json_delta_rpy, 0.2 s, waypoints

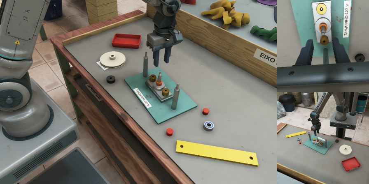R 538 -175 180, 0 0 -100, -96 27 0, 37. Base. Camera 15 -579 661, 50 51 -70, 71 -70 0

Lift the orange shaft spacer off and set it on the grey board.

{"arm": {"position": {"x": 0.1, "y": -0.3, "z": -30.2}, "rotation": {"roll": 0.1, "pitch": -0.1, "yaw": 0.0}}}
